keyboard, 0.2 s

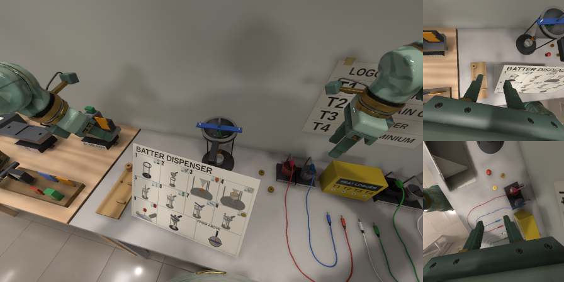R 320 333 293, -8 100 4, 44 0 90, 44. L -317 345 350, 23 90 36, 87 -2 -50, 46. Base. Head 0 47. Camera 1538, 0 73 68, 100 0 0

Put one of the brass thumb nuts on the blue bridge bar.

B 0 0 6.7
